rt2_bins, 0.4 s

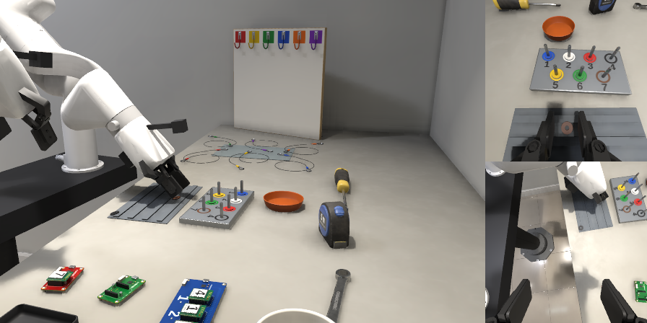R 452 -190 188, -6 43 -90, 100 1 -6, 89. L 556 75 40, 64 11 -76, 16 -99 0, 33. Camera 1025 -657 336, -38 88 -28, 92 39 0

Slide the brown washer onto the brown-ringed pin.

0 128 128 128 128 128 128 0 128 127 123 128 130 128 190
